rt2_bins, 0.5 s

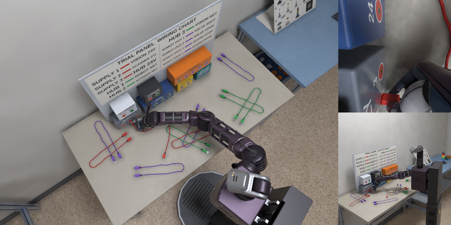R 686 -11 42, 81 51 -28, -23 -16 -96, 1, tips 8 31 103, 13 50 106, 6 37 53, -8 36 47, -18 35 43. Base. Camera 216 213 1322, 25 -29 -92, -78 -63 -1

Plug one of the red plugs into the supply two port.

0 124 129 127 128 128 128 255 122 113 135 124 147 137 128 128 128 128 128 128 128 128 128 128 128 128
